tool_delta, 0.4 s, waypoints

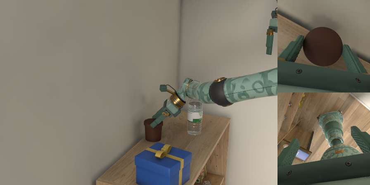R 553 217 1313, 0 100 0, 94 0 34, 110. L 69 528 1367, -69 71 9, 13 1 99, 81. Camera 1663, 0 28 96, 100 0 0

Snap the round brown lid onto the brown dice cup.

R502499500500500500500 L492501510500499500490
